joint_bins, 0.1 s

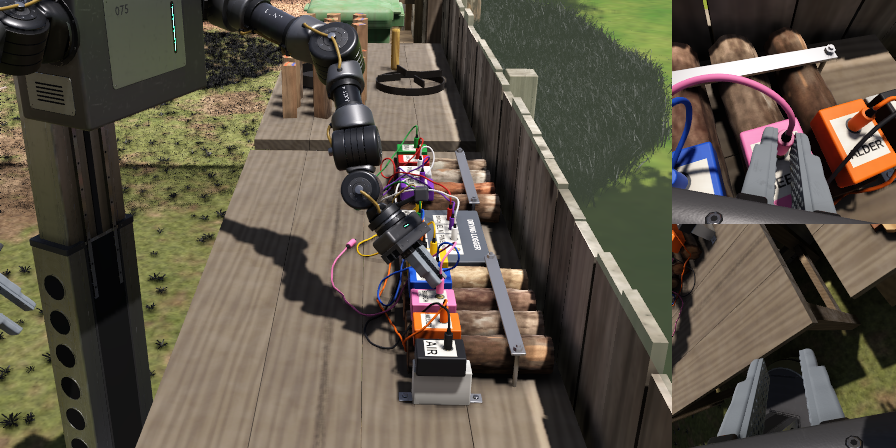R joints 63 91 -69 81 -67 35 -98, 413 -611 1144, 35 50 -79, 17 -86 -47, 27. L joints 80 -4 -125 55 -31 -33 -32, 741 22 986, 75 -4 -66, -5 -100 0, 12. Torso joints 919. Base. Camera 1233 -1224 1701, -44 79 -42, 87 49 0

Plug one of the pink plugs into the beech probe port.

128 128 128 128 128 128 128 62 127 128 127 127 129 128 127 0 128 128 128 128
